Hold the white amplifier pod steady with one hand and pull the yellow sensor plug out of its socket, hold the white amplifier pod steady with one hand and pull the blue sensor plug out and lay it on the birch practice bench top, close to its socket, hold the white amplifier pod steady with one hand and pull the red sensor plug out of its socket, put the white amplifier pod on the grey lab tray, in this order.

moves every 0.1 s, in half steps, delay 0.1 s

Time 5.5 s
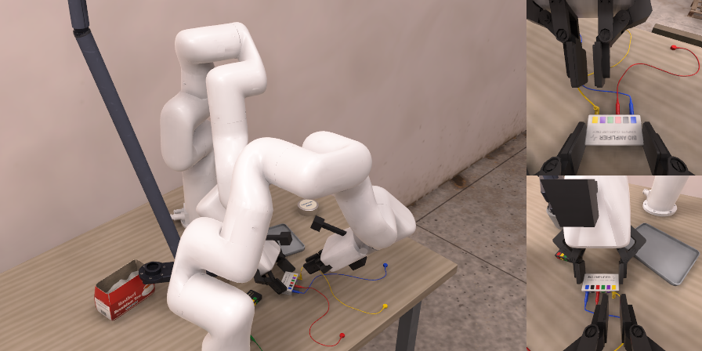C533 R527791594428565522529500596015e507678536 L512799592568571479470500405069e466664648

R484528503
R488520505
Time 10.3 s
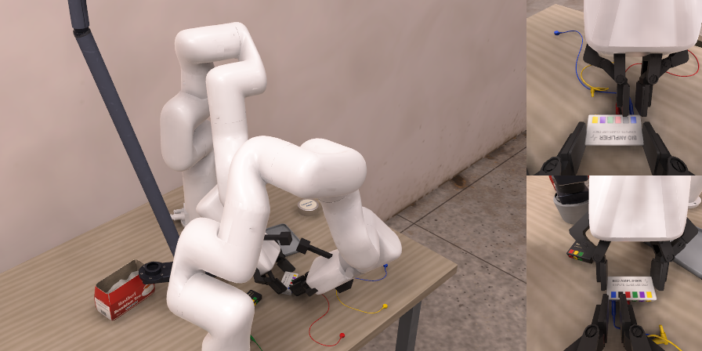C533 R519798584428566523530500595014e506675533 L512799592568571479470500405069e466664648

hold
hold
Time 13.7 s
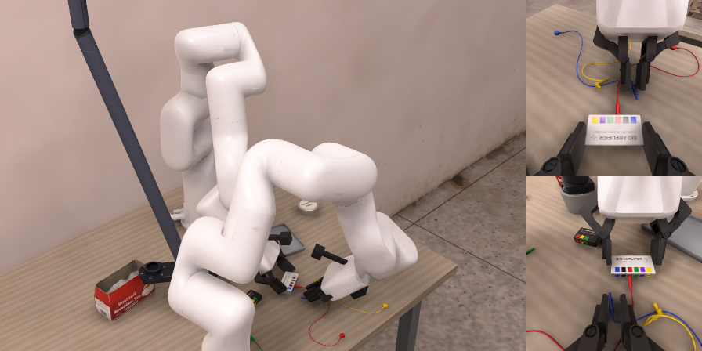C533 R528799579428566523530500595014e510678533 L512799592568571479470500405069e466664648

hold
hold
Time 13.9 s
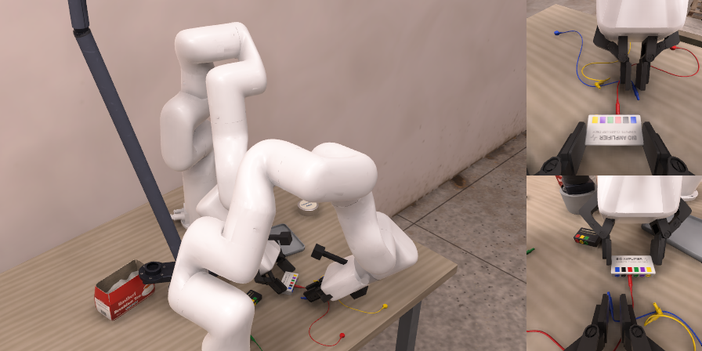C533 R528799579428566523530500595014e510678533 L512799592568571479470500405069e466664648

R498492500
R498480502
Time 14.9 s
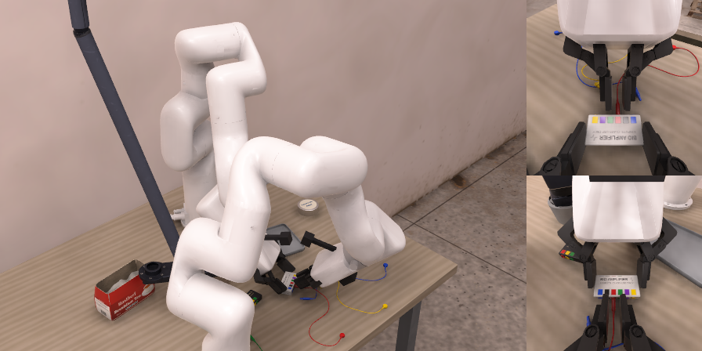C533 R522796588428566523530500595014e506677534 L512799592568571479470500405069e466664648

R494508503
hold
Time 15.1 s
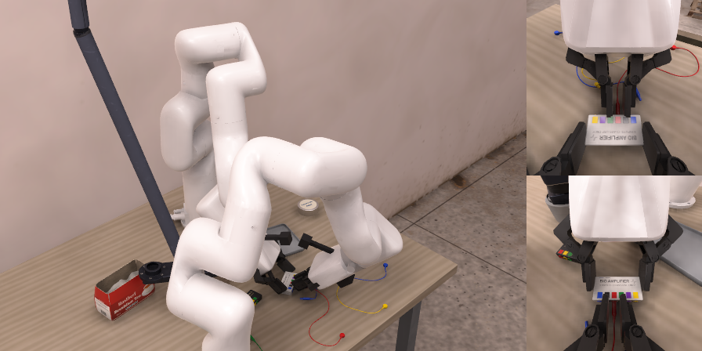C533 R521798588428566523530500595014e506677535 L512799592568571479470500405069e466664648

hold
hold
R500500500500500500486
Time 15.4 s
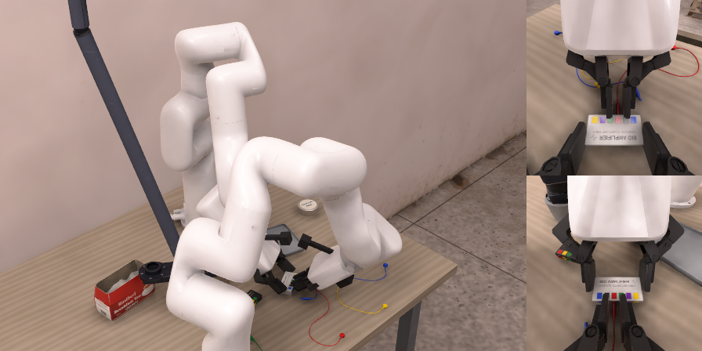C533 R520798588428566523530500595014e506677535 L512799592568571479470500405069e466664648

hold
hold
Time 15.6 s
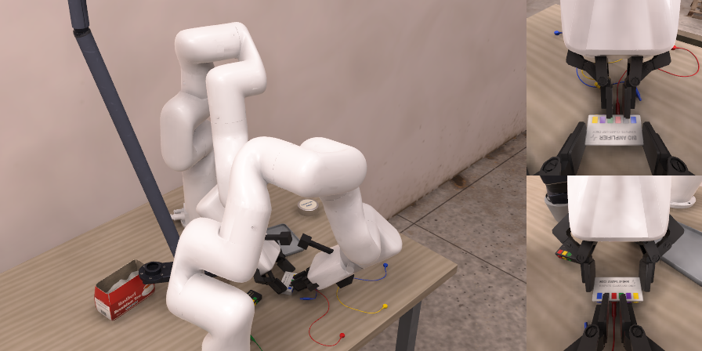C533 R520798588428566523530500595012e506677535 L512799592568571479470500405069e466664648

hold
hold
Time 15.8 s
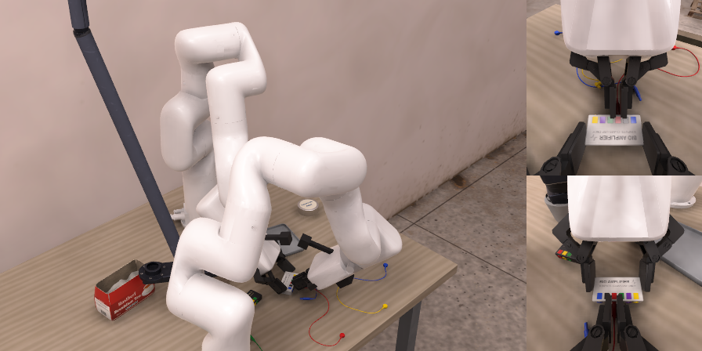C533 R520798588428566523530500595006e506677535 L512799592568571479470500405069e466664648

hold
R502500500
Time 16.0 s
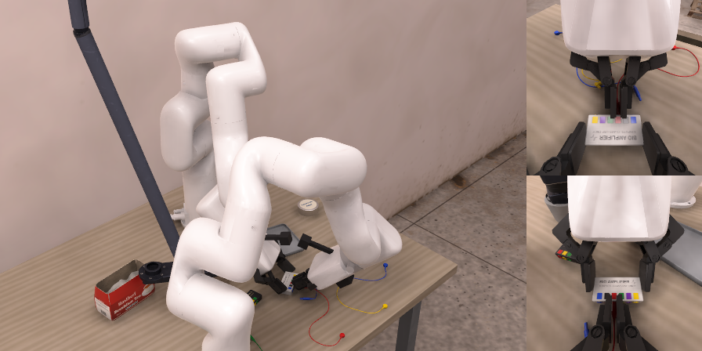C533 R520798588428566523530500595005e506677535 L512799592568571479470500405069e466664648

R506500499
R510498497
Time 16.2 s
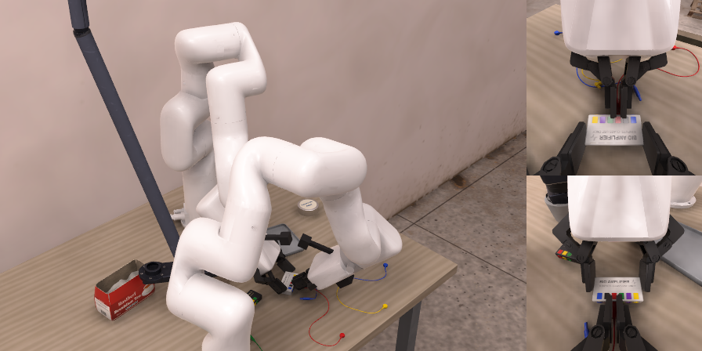C533 R520798588428565523530500595005e506677535 L512799592568571479470500405069e466664648

R516498495
R520498494
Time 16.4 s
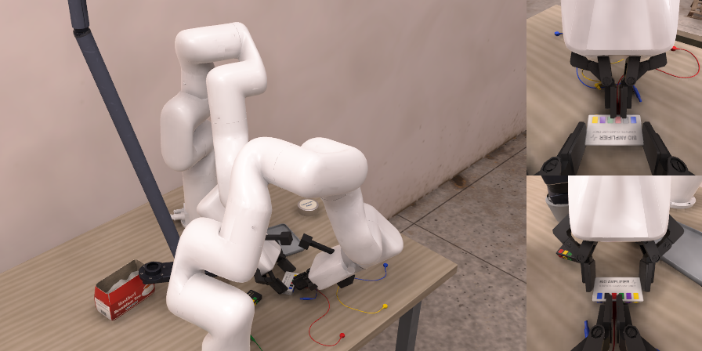C533 R521798588428565522529500596005e507677535 L513799592568570479470500404069e466664648

R525498492
R529498491
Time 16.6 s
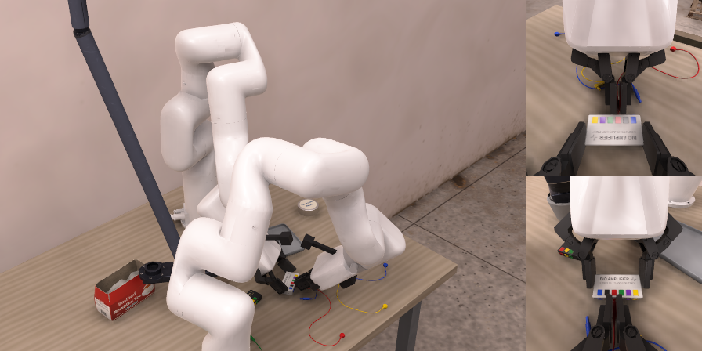C533 R523798587428566523530500595005e507678535 L512799592568571479470500405069e466664648

R525500492
R523504492
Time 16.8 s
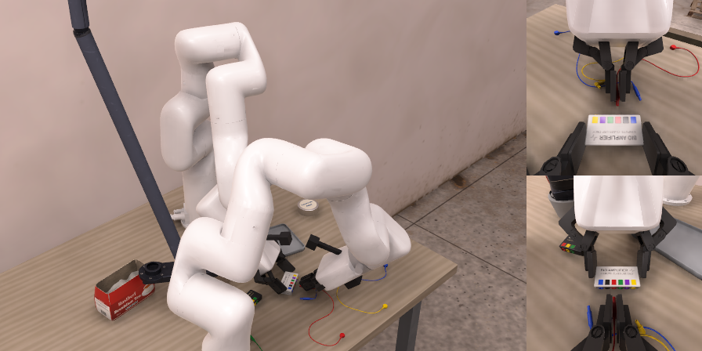C533 R526797587428566523530500595005e508678535 L512799592568571479470500405069e466664648

R521504492
R514506495500500500510
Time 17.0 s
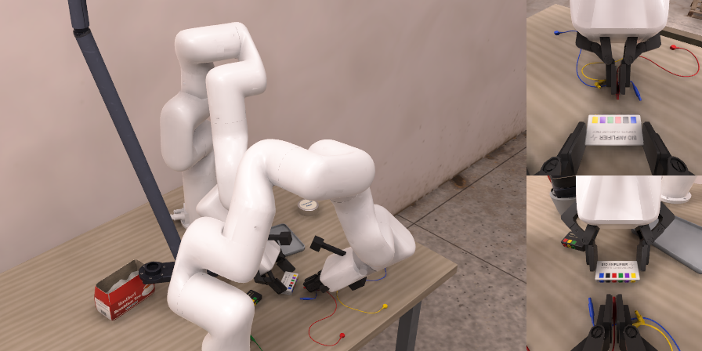C533 R528798586428566523530500595005e509679536 L512799592568571479470500405069e466664648

R506506497500500500508
hold
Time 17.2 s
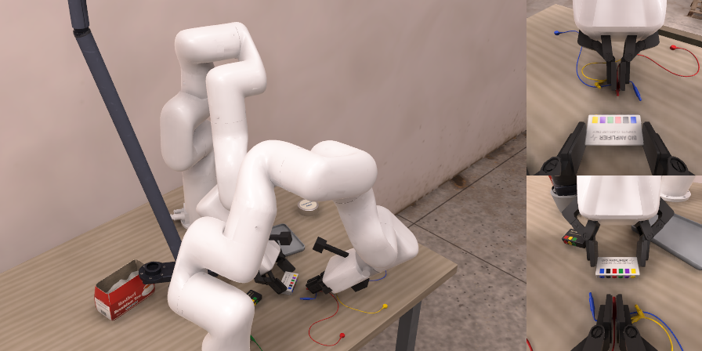C533 R529798585428566523530500595005e510679536 L512799592568571479470500405069e466664648

hold
R500500500
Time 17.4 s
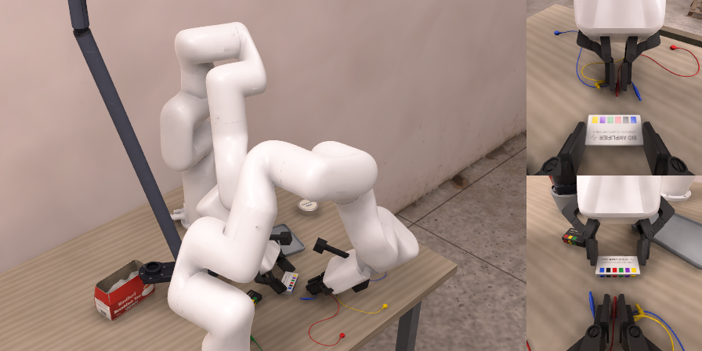C533 R529799585428566523530500595014e511680536 L512799592568571479470500405069e466664648

hold
hold
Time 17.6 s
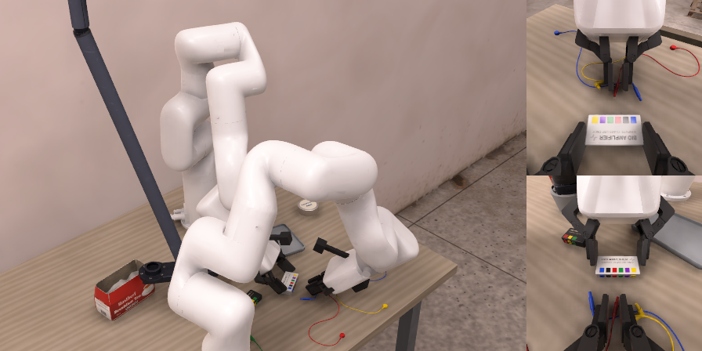C533 R529799585428566523530500595014e511680536 L512799592568571479470500405069e466664648

hold
hold
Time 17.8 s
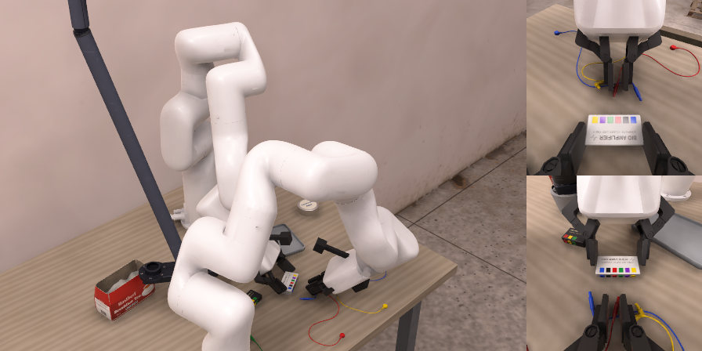C533 R529799585428566523530500595014e511680536 L512799592568571479470500405069e466664648

hold
hold
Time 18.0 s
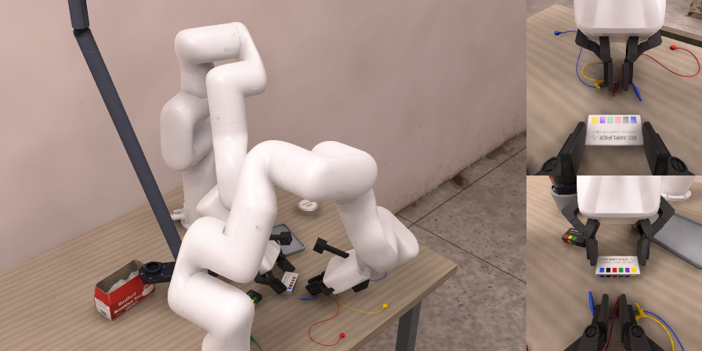C533 R529799585428566523530500595014e511680536 L512799592568571479470500405069e466664648

hold
hold
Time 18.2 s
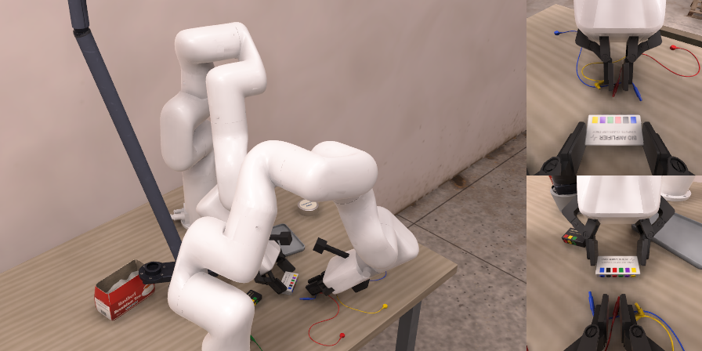C533 R529799585428566523530500595014e511680536 L512799592568571479470500405069e466664648

hold
hold
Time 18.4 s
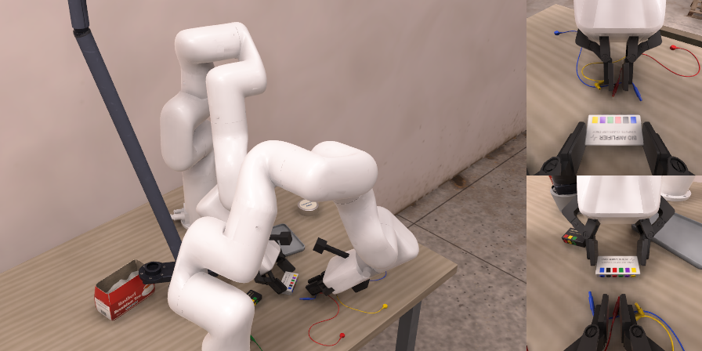C533 R529799585428566523530500595014e511680536 L512799592568571479470500405069e466664648

hold
hold
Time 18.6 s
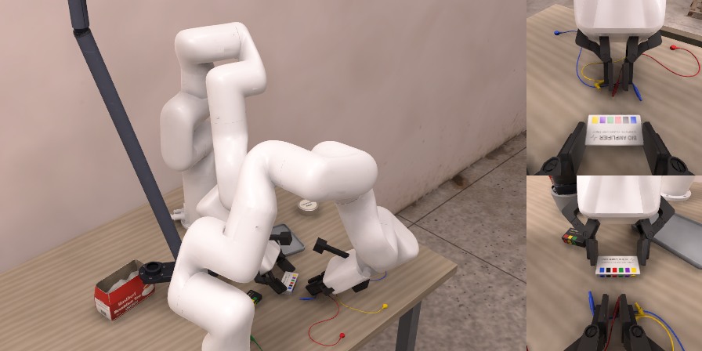C533 R529799585428566523530500595014e511680536 L512799592568571479470500405069e466664648

hold
R502488500 L500488502500498500500
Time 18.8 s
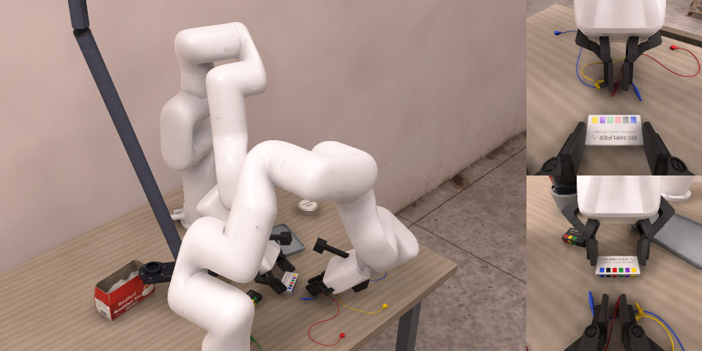C533 R529799585428566523530500595014e511680536 L512799592568571479470500405069e466664648

R504470500 L499472506500492500500
R512444497500500498500 L497450512500484500500
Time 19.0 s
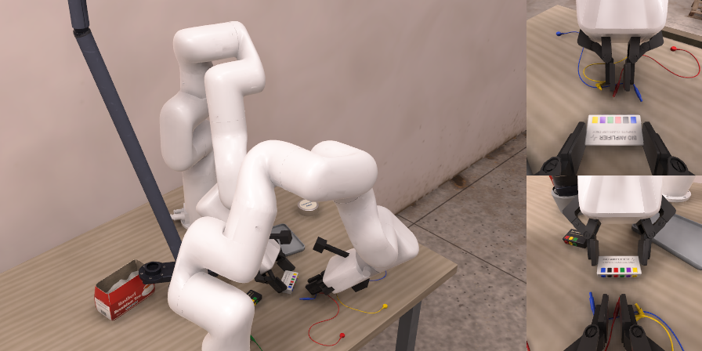C533 R530797585428566523530500595014e510679536 L512798593568570480471500404069e465664649

R517428492498500496540 L492440525500474500500
R531418491497500492540 L489448533500468500500
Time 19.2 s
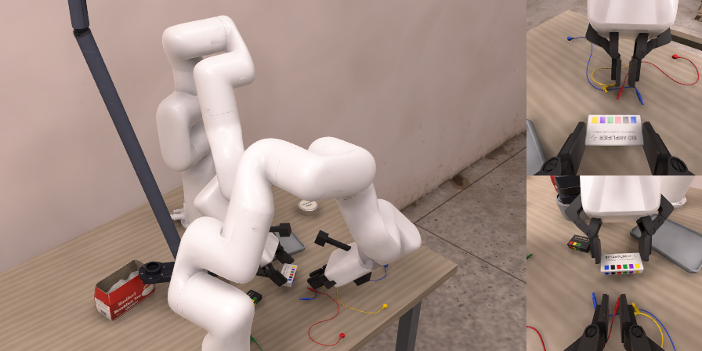C533 R531791585429566523530500595014e509677533 L512792594569570484478500403069e457663652

R537418489497500490540 L484466546500462502500
R535436491497500490540 L485484554500458502500
